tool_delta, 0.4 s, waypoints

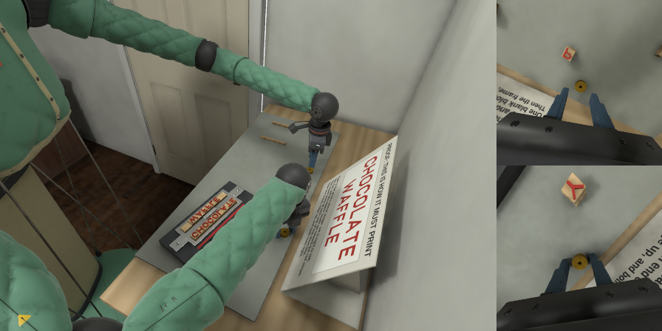R 110 685 468, 0 100 0, 92 0 38, 39. L 227 638 731, 0 100 0, 19 0 98, 40. Base. Camera 709, 0 67 74, 100 -1 0

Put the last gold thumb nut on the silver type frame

R500500498500500500480 L500500500500500500500 B500500500
